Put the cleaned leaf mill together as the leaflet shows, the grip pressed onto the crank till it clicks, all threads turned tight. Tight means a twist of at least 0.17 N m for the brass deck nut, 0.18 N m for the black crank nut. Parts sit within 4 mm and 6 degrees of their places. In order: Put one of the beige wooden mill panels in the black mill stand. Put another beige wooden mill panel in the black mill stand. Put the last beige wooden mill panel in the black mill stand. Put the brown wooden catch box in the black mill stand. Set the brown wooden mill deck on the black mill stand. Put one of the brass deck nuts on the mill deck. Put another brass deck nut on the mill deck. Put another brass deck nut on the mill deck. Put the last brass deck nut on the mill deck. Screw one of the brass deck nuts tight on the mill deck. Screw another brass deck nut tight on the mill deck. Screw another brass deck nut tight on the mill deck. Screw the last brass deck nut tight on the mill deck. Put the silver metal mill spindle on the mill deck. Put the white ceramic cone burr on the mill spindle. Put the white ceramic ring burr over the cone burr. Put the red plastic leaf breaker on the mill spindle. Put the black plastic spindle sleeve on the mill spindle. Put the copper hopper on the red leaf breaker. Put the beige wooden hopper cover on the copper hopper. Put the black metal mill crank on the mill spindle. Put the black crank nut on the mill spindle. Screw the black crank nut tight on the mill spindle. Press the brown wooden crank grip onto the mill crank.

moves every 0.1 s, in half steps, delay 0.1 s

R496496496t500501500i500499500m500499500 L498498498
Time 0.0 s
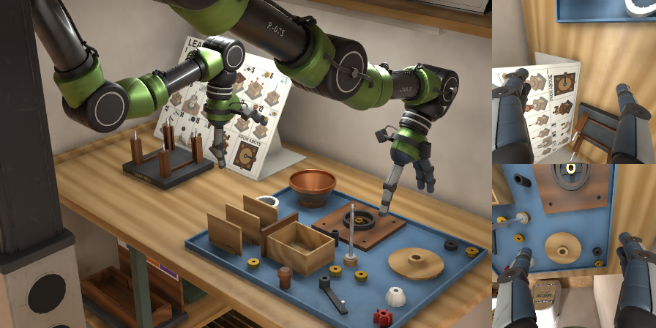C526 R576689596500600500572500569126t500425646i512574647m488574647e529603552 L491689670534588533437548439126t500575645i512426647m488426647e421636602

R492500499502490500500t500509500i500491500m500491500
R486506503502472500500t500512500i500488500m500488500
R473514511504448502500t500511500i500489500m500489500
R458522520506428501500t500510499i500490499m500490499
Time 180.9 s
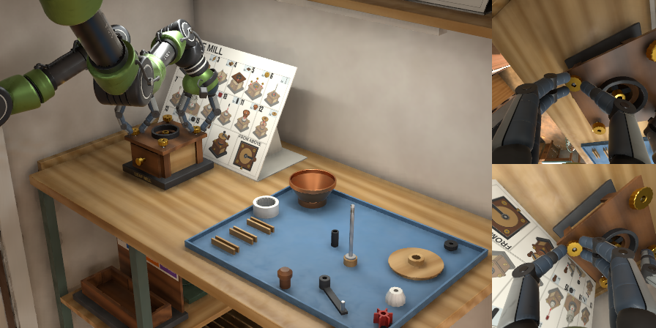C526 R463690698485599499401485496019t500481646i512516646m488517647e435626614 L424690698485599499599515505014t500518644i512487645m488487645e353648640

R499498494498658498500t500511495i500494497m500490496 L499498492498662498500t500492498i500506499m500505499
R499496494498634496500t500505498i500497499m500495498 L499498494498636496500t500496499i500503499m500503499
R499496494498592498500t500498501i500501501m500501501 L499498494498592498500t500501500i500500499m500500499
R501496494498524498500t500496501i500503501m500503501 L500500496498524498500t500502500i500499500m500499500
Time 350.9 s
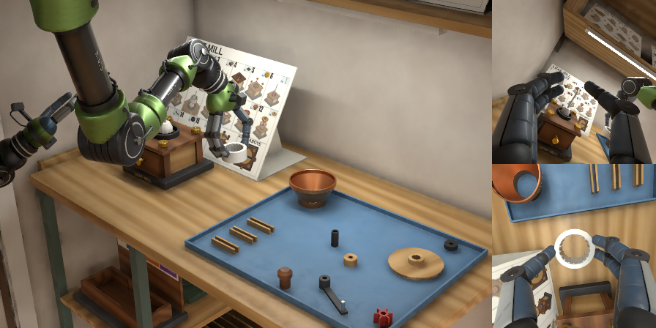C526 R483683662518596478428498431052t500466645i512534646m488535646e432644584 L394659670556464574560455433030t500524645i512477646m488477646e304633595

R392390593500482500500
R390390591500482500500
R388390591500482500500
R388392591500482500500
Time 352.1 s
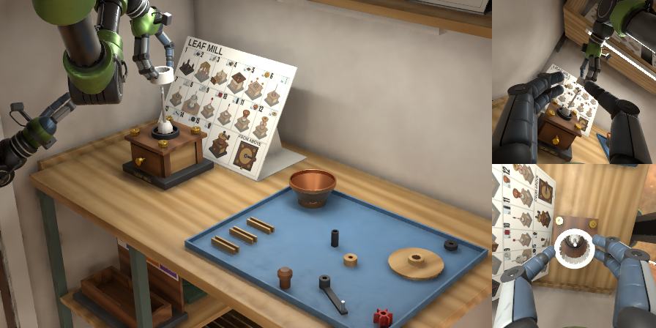C526 R443653699524595481445497416052t500466645i512534646m488535646e421628613 L394660670556464574560455433030t500524645i512477646m488477646e304632595

hold
hold
hold
hold
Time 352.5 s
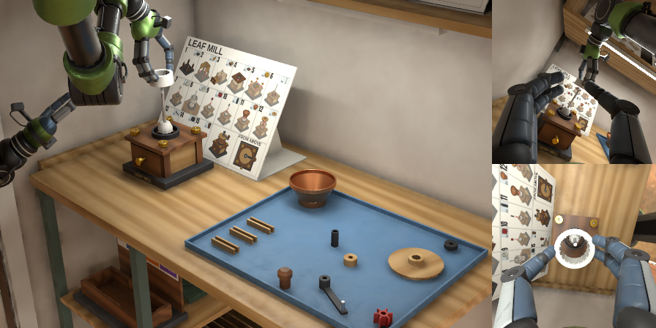C526 R443654699524595481446497416052t500466645i512534646m488535646e421628613 L394660670556464574560455433030t500524645i512477646m488477646e304633595

hold
hold
R501496494
hold
hold
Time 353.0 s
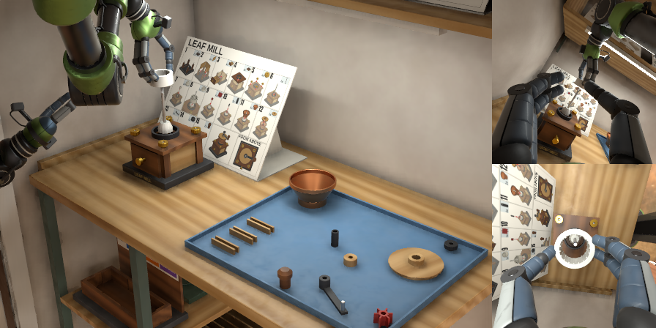C526 R443654699524595481446497416052t500466645i512534646m488535646e421628613 L394660670556464574560455433030t500524645i512477646m488477646e304633595

hold
hold
R501514494
R501528492502500502500
R501532492
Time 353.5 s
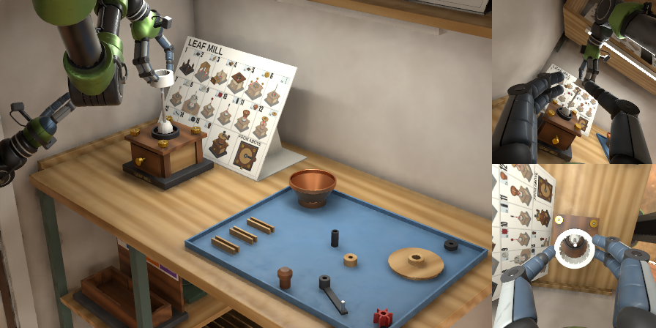C526 R443656699524595481446497416052t500466645i512534646m488535646e421629612 L394660670556464574560455433030t500524645i512477646m488477646e304633595

R501530494
R500536496
R500550496
R500562496
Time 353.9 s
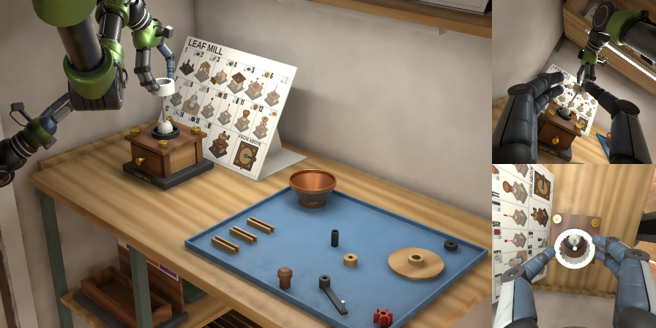C526 R443662698523596482445497416052t500466645i512534646m488535646e421630610 L394659670556464574560455433030t500524645i512477646m488477646e304633595

R500568496
R500572496
R500572496
R500570498
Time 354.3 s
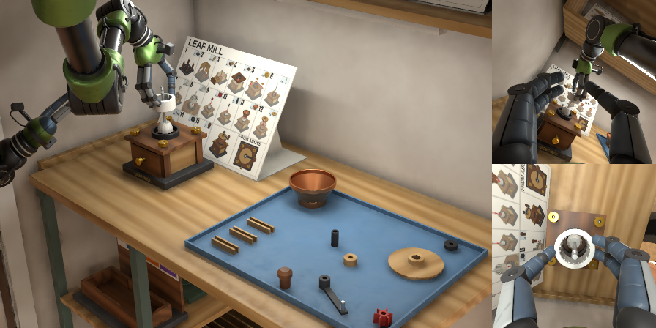C526 R443673698523595482445497416052t500466645i512534646m488535646e421632608 L394660670556464574560455433030t500524645i512477646m488477646e304633595

R500568498
R500556496
R500542496
R500524496
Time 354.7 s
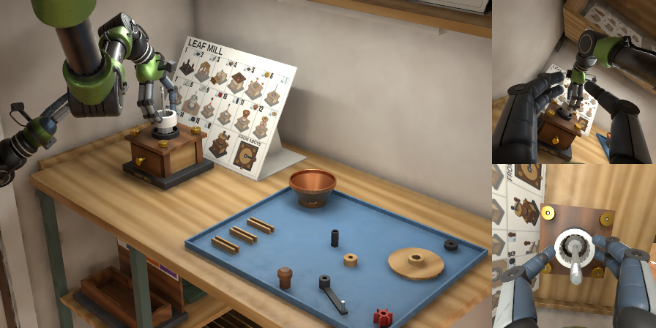C526 R443683698523595482445497416052t500466645i512534646m488535646e421632607 L394660670556464574560455433030t500524645i512477646m488477646e304633595

hold
hold
hold
hold
R500498498500500502500
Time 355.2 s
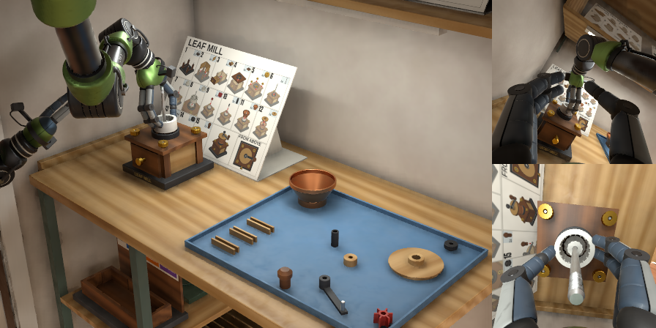C526 R443684698523596482446498416052t500466645i512534646m488535646e421633607 L394660670556464574560455433030t500524645i512477646m488477646e304633595

R498498498
R498500498
R498504498
R500508496
R500510496
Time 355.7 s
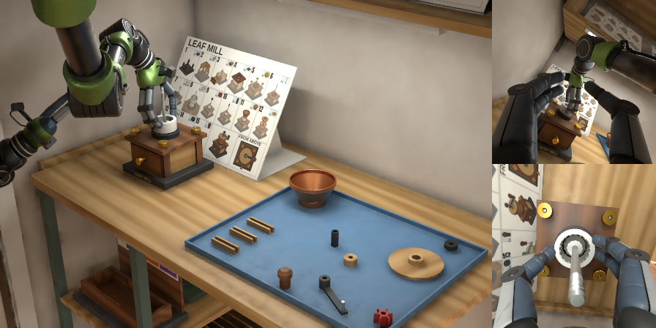C526 R443685698523596482446497416052t500466645i512534646m488535646e421632607 L394660670556464574560455433030t500524645i512477646m488477646e304633595

hold
hold
R500500498
hold
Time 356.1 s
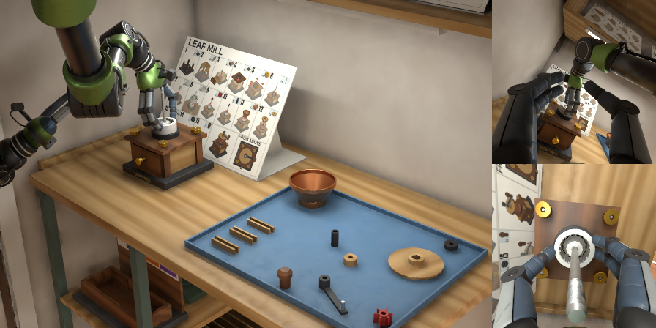C526 R443686698523596482446497416052t500466645i512534646m488535646e421632607 L394660670556464574560455433030t500524645i512477646m488477646e304633595

hold
hold
R500504496
R500508496
R500508496
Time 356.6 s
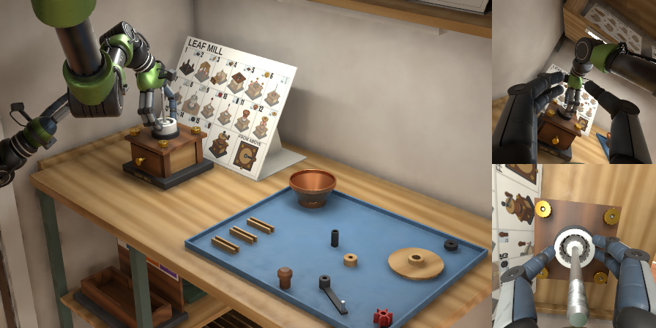C526 R443687698523596482446497416052t500466645i512534646m488535646e421632607 L394660670556464574560455433030t500524645i512477646m488477646e304633595

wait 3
Rt500510498i500492499m500491499
Rt500503500i500497500m500497500
Rt500499500i500501500m500501500
Rt500498500i500502500m500502500
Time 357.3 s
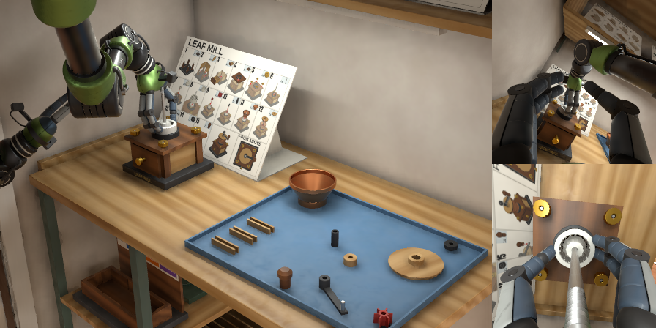C526 R443688698523596482446497416053t500465645i512535647m488536647e421632607 L394660670556464574560455433030t500524645i512477646m488477646e304633595

Rt500497500i500503500m500503500
Rt500496500i500504500m500504500
Rt500493500i500506500m500506500
hold
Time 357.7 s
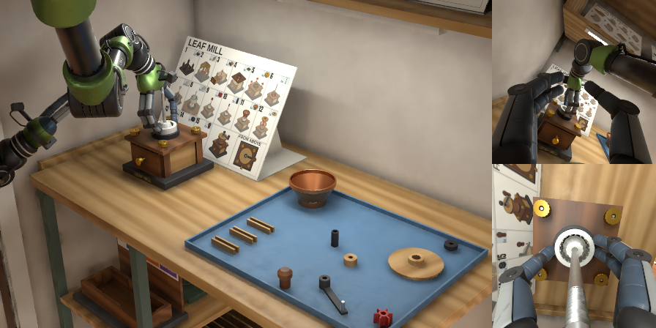C526 R443688698523596482446497416061t500461645i512538647m488539647e421632607 L394659670556464574560455433030t500524645i512477646m488477646e304633595

Ri500504500
hold
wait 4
R500494498
R502476496
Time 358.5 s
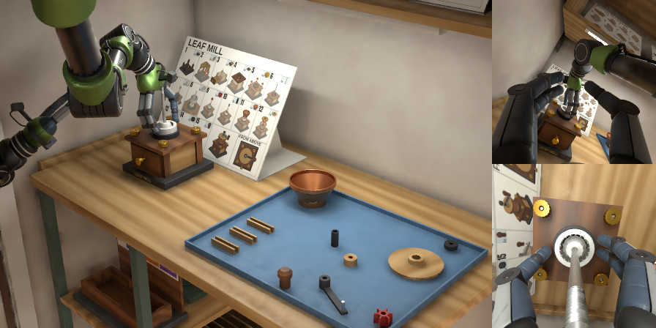C526 R443688698523596482446497416070t500456645i512543647m488543647e421632607 L394659670556464574560455433030t500524645i512477646m488477646e304633595

R505458489500504502500t500505500i500496500m500496500
R521448462502516504500t500512500i500488500m500488500
R542450430505530506500t500512500i500488500m500488500
R564464395505546506500t500502500i500499500m500499500
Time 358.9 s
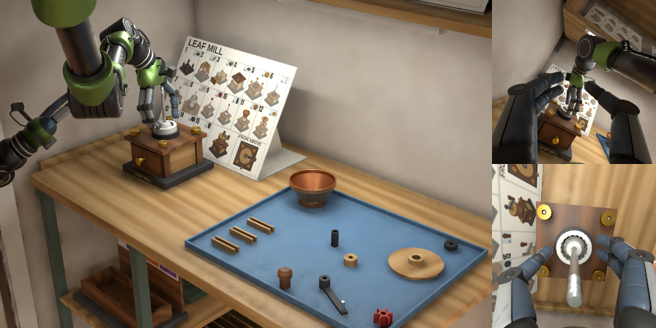C526 R444682696521596482442497418056t500463645i512536647m488536647e422634604 L394660670556464574560455433030t500524645i512477646m488477646e304633595

R582478370507560507500t500506499i500496499m500495499
R593494357507568507500t500501500i500498500m500498500
R598506350509572507500t500507499i500493499m500494499
R602514348509574507500t500501500i500497500m500498500
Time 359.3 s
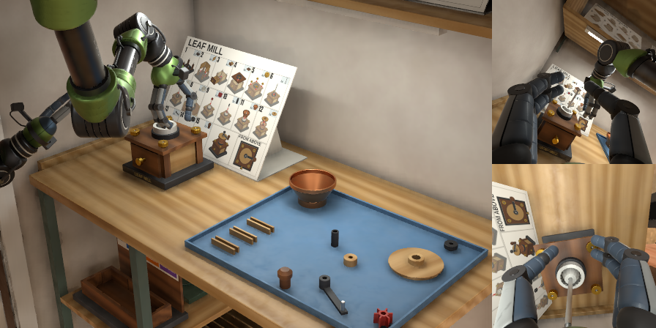C526 R458679674509598481418497443045t500469645i512531646m488531646e427641591 L394659670556464574560455433030t500524645i512477646m488477646e304633595

R602520348509576505500t500503500i500498500m500497500
R604526350508578503500t500499501m500500501
R604530352508580501500
R604532352510580499500
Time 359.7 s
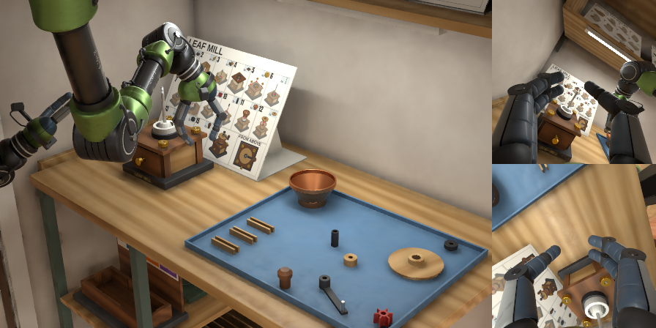C526 R474683651499599485402496481042t500470645i512529646m488530647e430646577 L394659670556464574560455433030t500524645i512477646m488477646e304633595

R604534352510580499500
R603534352508580497500
R603534352508582497500
R603534352506582495500
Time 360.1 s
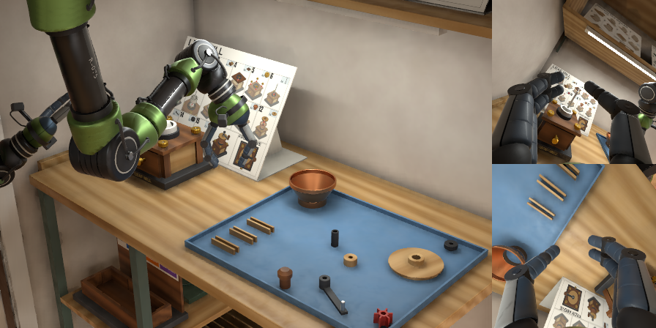C526 R488687632494599491402496518043t500470646i512529646m488530647e430648567 L394659670556463574560455433030t500524645i512477646m488477646e304633595

R603534352506582495500
R603534352504584496500
R603532352503584494500
R603530352501584494500
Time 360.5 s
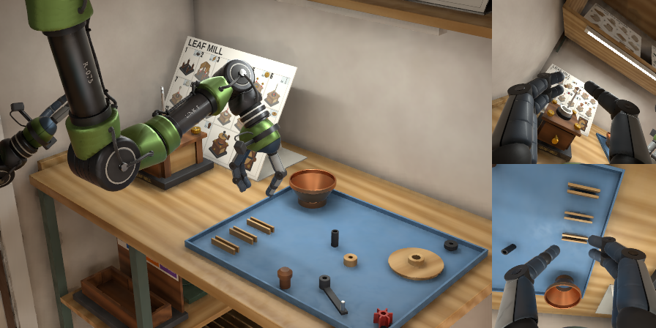C526 R504693609493600497419496559043t500470646i512529646m488530647e432648563 L394659670556464574560455433030t500524645i512477646m488477646e304633595

R603528352501584492500
R602526350499584494500
R600526350499586494500
R600522350497586494500
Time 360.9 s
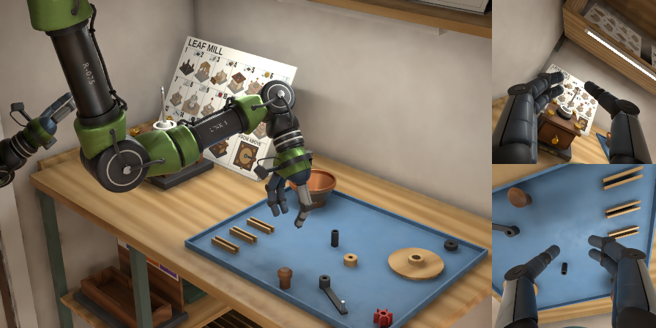C526 R522698584496600502458497591043t500470646i512529646m488530647e439647562 L394659669556464574560456433030t500524645i512477646m488477646e304633595

R600520348497586494500
R600516348496586496500
R600514346496586496500
R598512346496586498500
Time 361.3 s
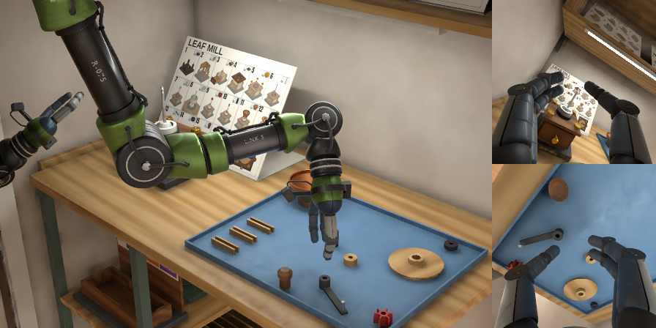C526 R536701564498600502497498600043t500470646i512529646m488530647e455643560 L394659669556464574560456433030t500524645i512477646m488477646e304633595

R594510348496584498500
R583508360496578498500
R571510377496568498500
R548522411498550500500
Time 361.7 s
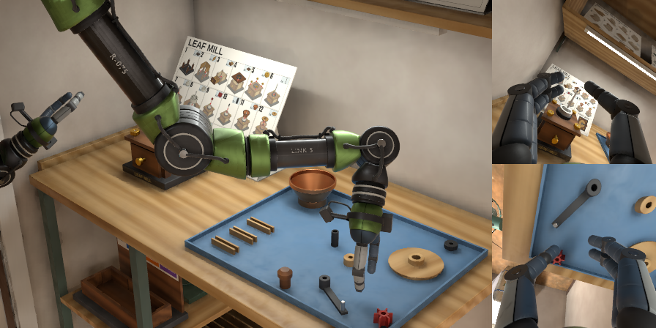C526 R551703541499600501540499591043t500470646i512529646m488530647e475632554 L395659669556464574560456433030t500524645i512477646m488477646e304633595

R525532447498532500500
R508528477
R501516492
hold
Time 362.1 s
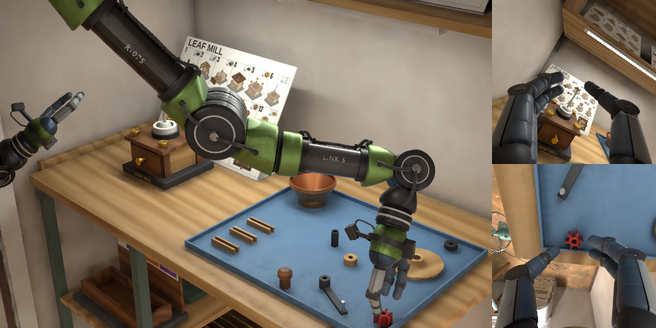C526 R556707532499600500556500583043t500470646i512529646m488530647e484626551 L395659669556464574560456433030t500524645i512477646m488477646e304633595

hold
hold
hold
hold
hold
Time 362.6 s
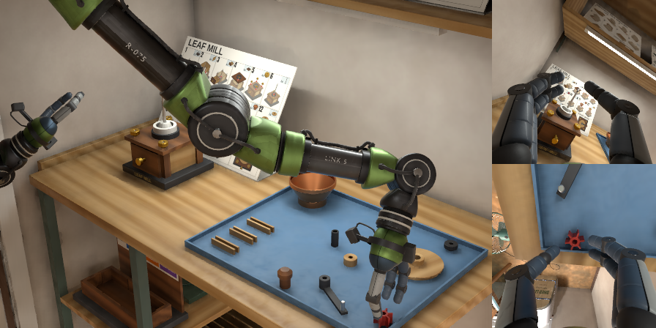C526 R556708532499600500556500583043t500470646i512529646m488530647e484625551 L395659669556464574560456433030t500524645i512477646m488477646e304633595

R496498502
R494498505
hold
hold
hold
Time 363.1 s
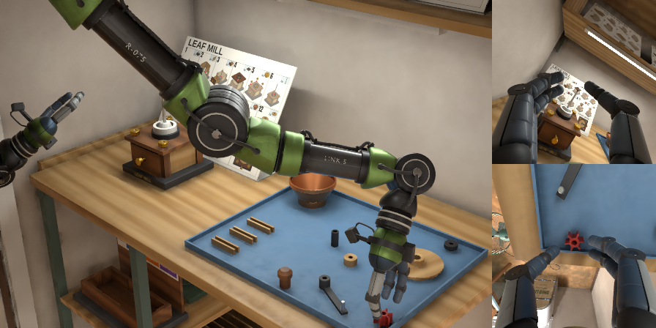C526 R556708532499600500556500583043t500470646i512529646m488530647e484626551 L395659669556464574560456433030t500524645i512477646m488477646e304633595

hold
R496500498500490498500t500501500m500498500
R496504498500482498500t500505499i500497500m500496499
R496508498500482498500t500503500m500497500
R496510498t500504499m500497499
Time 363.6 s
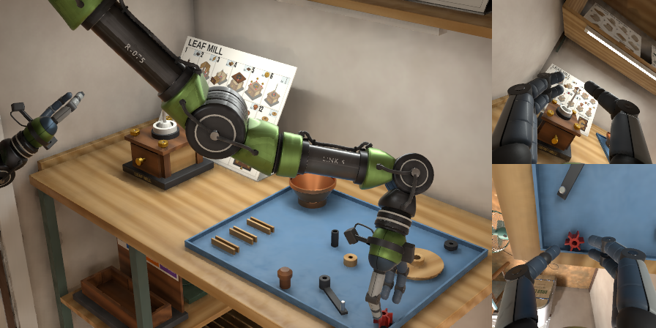C526 R556709532500600500552500585038t500472645i512528646m488527647e482627551 L395659669556464574560456433030t500524645i512477646m488477646e304633595

R496516498t500499500i500501500m500499500
R496524498t500499500i500500501
R498526500
R498524500t500503500i500496500m500496500
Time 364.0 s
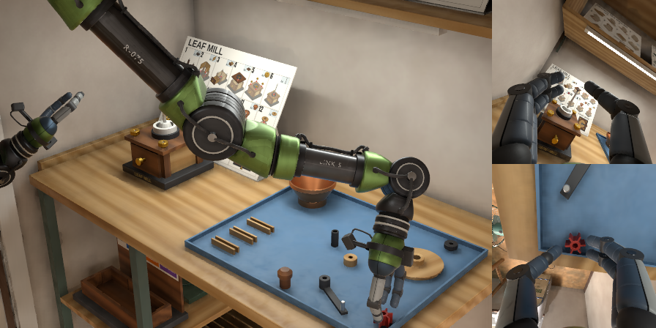C526 R555712532500600500549500587037t500473645i512527647m488526646e483626551 L395659669556464574560456433030t500524645i512477646m488477646e304633595

Rt500504500i500494499m500495500
Ri500494499
Rt500504500i500495500m500495500
Rt500504500i500496500m500495500
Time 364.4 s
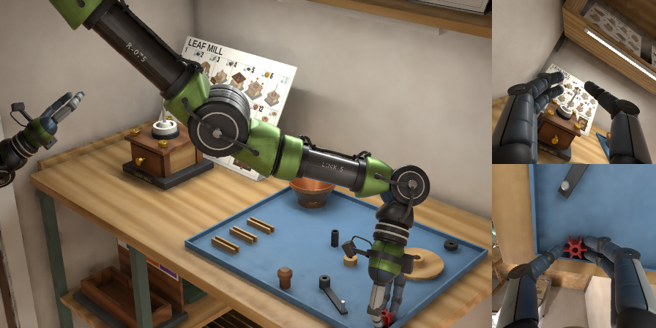C526 R556714532500600500549500587028t500476645i512522646m488522646e484625551 L395659669556464574560456433030t500524645i512477646m488477646e304633595

Ri500496500m500495500
Rt500499500i500495500m500498500
Rt500502499i500498499m500498499
Rt500507498i500496498m500496498
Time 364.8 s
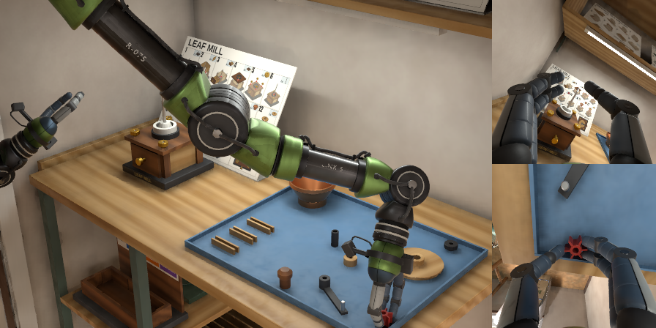C526 R556714532500600500549500587024t500477645i512518647m488519647e484625551 L394659669556464574560456433030t500524645i512477646m488477646e304633595

Rt500512497i500495498m500493498
Rt500511497i500494498m500493498
Ri500493498m500492498
Ri500492498m500491497
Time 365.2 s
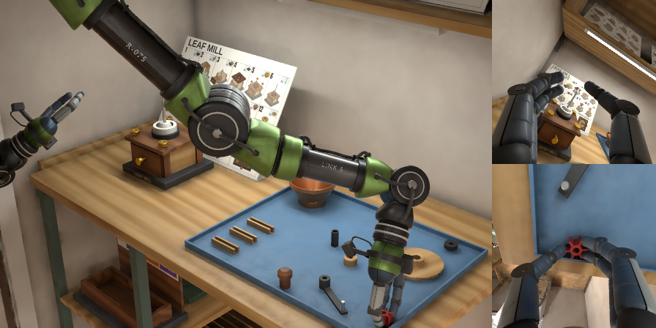C526 R556714532500600500549500587022t500480645i512519646m488519646e484625551 L395659669556464574560456433030t500524645i512477646m488477646e304633595

hold
hold
R498478502500498500500
R497456508500494500500
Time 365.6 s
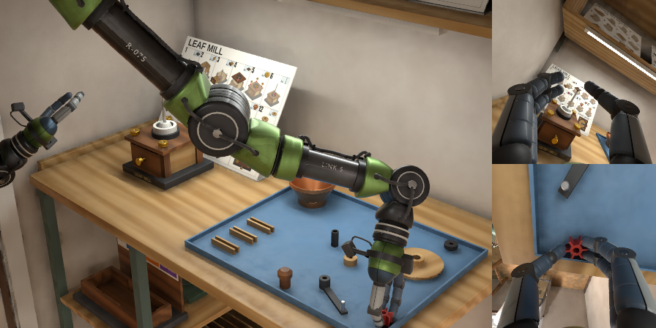C526 R556714532500600500549500587022t500480645i512518646m488519646e484626551 L395659669556464574560456433030t500524645i512477646m488477646e304633595

R486440542502480498500
R471432579502466498500
R446424610502452500500
R425412626502444500500
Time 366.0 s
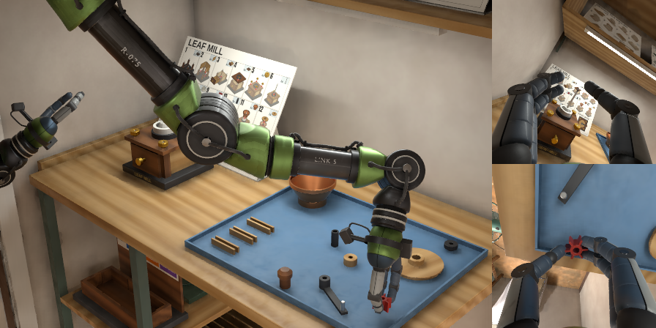C526 R554706539501600501539499592022t500480645i512518646m488519646e473634555 L395659669556463574560456433030t500524645i512477646m488477646e304633595

R410404627502440500500
R405402619502442500500
R417414600502450500500
R435430580502462502500
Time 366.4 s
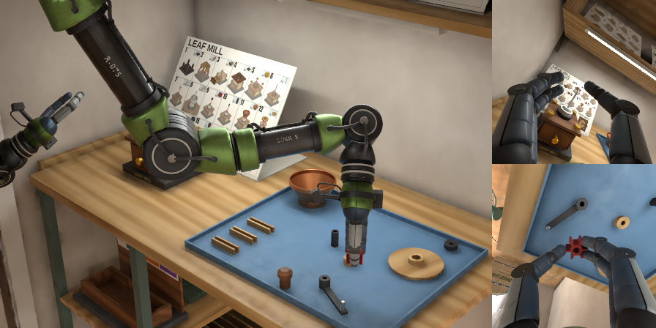C526 R541692558501600501509499600022t500480645i512518646m488519646e456642560 L394659670556464574560455433030t500524645i512477646m488477646e304633595

R459456552500476502500
hold
hold
R496496504
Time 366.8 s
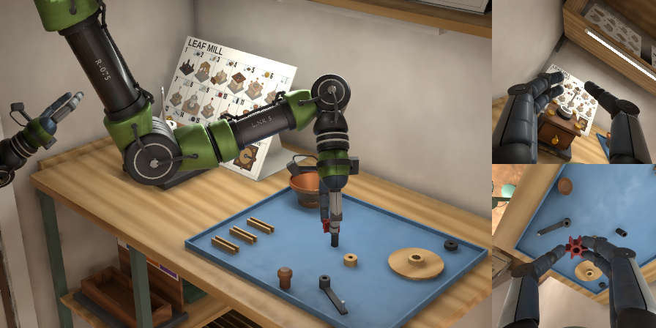C526 R535685566501600501496499600022t500480645i512518646m488519646e452644562 L394659670556463574560455433030t500524645i512477646m488477646e304633595

hold
hold
B500499500
B500492500
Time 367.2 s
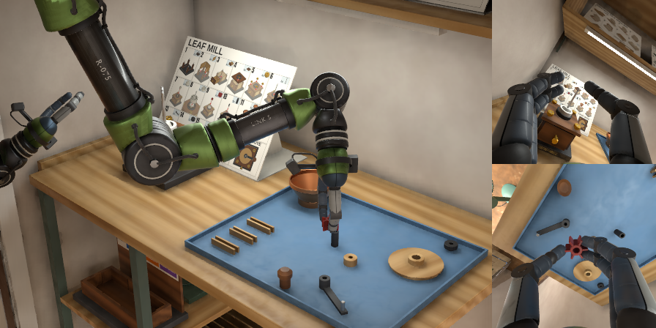C526 R535684566500600502496498600022t500480645i512518646m488519646e452644562 L394659669556464574560455433030t500524645i512477646m488477646e304633595

B499480500
B499466500
B499455499
B499448499
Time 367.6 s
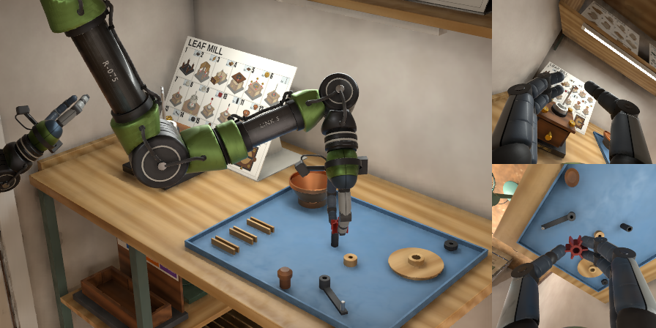C526 R543684558501600501496499600022t500480645i512518646m488519646e461644553 L402660661556464574559455433030t500524645i512477646m488477646e312633586

B498446500
B498450500
B499459500
B499471499
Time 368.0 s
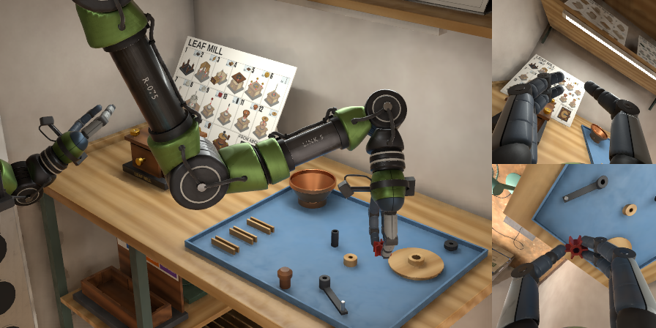C526 R559685541500600502496498600022t500480645i512518646m488519646e475644537 L419659644556463574560456433030t500524645i512477646m488477646e327633571

B499486500
hold
hold
hold
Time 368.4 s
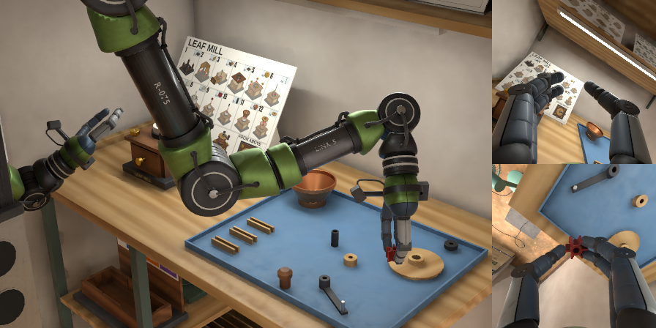C526 R560684540500600502496498600022t500480645i512518646m488519646e477644535 L420660643556464574560455433030t500524645i512477646m488477646e330633567

hold
hold
hold
hold
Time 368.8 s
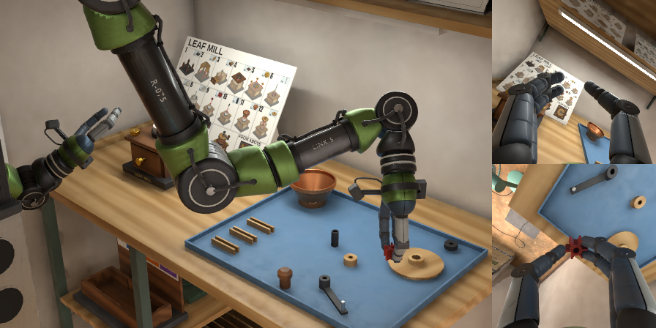C526 R561685539500600502496498600022t500480645i512518646m488519646e478644535 L420659642556464574560456433030t500524645i512477646m488477646e329633568

hold
hold
R496500500 L496502502
R498510500e500512500 L498512500e500512500
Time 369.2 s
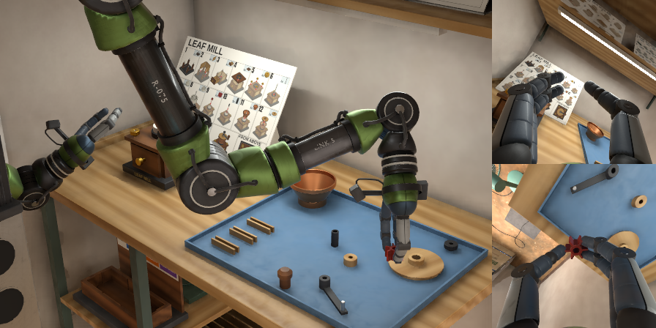C526 R561685539500600502496498600022t500480645i512518646m488519646e478644535 L420660643556464574560455433030t500524645i512477646m488477646e330633568

R498528498e500530500 L498528498e500530500
R500548498e500546500 L498548498e500548502
R498564500e498556500 L498564498e502558504
R498566500e498558500 L498566500e504562504
